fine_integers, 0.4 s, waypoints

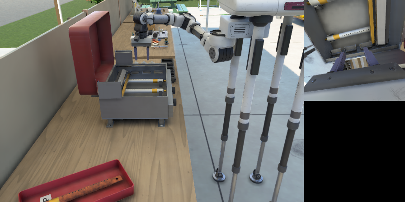R 674 -74 214, 1 1 -100, 100 0 1, 56. Base. Camera 553 1380 674, 4 -89 -45, -100 -3 -3
67420,-7421,21399,22159,22189,200,5579,0,0,0

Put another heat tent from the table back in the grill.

64418,-16690,21084,22168,22185,21,5579,0,-2,0
